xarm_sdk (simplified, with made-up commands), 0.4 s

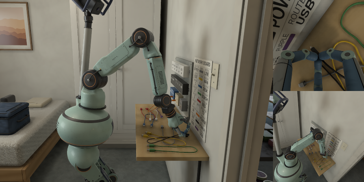R 444 -272 836, 56 -7 -83, -82 8 -56, 4, tips 0 -11 130, 10 4 132, -9 4 133. Base. Camera -144 -1226 1344, 29 93 -23, 96 -30 1
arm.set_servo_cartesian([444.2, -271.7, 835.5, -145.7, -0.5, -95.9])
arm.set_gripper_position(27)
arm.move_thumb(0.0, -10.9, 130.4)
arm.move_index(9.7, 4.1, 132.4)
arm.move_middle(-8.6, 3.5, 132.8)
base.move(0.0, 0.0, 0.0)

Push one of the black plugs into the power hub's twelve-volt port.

arm.set_servo_cartesian([444.5, -271.2, 850.7, -145.7, -0.5, -95.9])
arm.set_gripper_position(0)
arm.move_thumb(0.0, -6.5, 128.7)
arm.move_index(-0.2, -0.5, 125.7)
arm.move_middle(2.2, -1.0, 125.6)
